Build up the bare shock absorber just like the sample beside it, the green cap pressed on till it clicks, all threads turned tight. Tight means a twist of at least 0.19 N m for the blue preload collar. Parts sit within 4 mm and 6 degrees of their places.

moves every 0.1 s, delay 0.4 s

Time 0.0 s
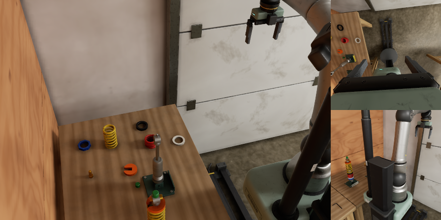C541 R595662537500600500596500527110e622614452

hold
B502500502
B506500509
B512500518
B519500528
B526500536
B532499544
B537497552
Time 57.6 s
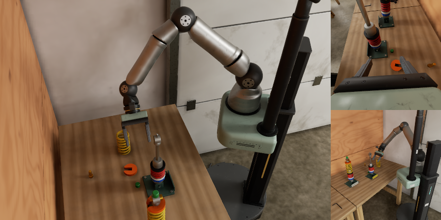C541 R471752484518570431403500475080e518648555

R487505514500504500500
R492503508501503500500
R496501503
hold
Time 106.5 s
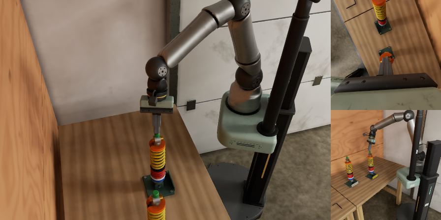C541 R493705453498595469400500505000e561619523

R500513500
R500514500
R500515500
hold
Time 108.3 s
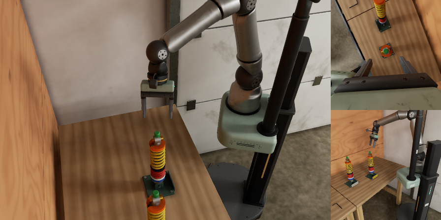C541 R493695464499595469400500505080e567617529

R500497506
R500498503
hold
hold
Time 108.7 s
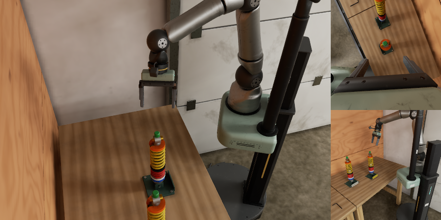C541 R494690471498595469400500505100e571615532

hold
hold
hold
hold
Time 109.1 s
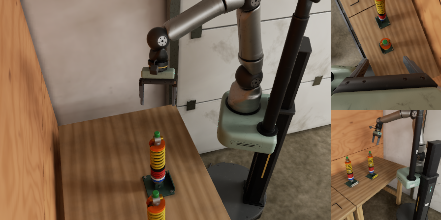C541 R494689472498595469400500505100e572615533

hold
hold
hold
hold
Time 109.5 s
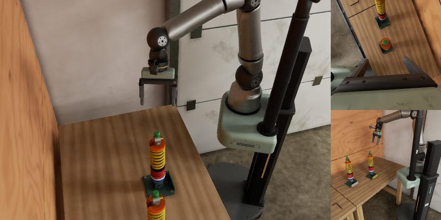C541 R494689472498595469400500505100e572615533

hold
hold
hold
hold
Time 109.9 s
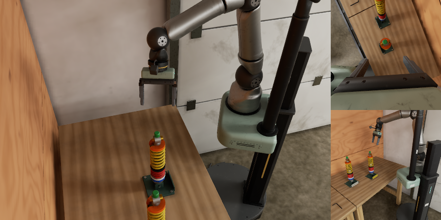C541 R494689472498595469400500505100e572615533

done
